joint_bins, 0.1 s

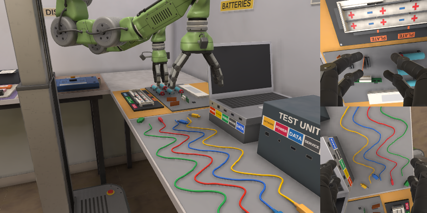R joints 41 -17 95 39 111 158 -99, 392 -470 185, 0 0 -100, -98 19 0, 126, tips 18 -74 147, 18 74 147, -18 74 147, -18 -74 147. L joints -37 -17 72 57 53 -140 -6, 417 -50 95, 5 -1 -100, 12 99 0, 49, tips 18 38 147, 18 -27 147, -18 -27 147, -18 27 147. Torso joints 772. Base. Camera 70 -1122 356, 29 90 -33, 95 -31 -1

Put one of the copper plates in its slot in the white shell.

128 128 128 128 128 128 128 255 128 128 128 128 128 128 128 128 128 128 128 128 128 134 122 126 124 133 123 67 128 125 128 128 130 128 128 130 128 128 126 128 128 128 128 128
